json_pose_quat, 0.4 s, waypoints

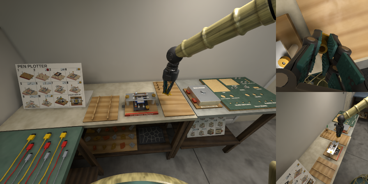R 682 -228 121, 1 0 -100, -57 -82 0, 13. Base. Head -3 39. Camera 136 -5 550, 78 -4 -63, -5 -100 0
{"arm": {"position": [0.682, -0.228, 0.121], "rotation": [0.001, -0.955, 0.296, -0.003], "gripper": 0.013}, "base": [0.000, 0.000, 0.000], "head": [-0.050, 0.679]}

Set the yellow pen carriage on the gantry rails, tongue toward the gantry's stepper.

{"arm": {"position": [0.675, -0.176, 0.144], "rotation": [-0.001, -0.996, -0.093, 0.000], "gripper": 0.000}, "base": [0.000, 0.000, -0.001], "head": [-0.043, 0.689]}
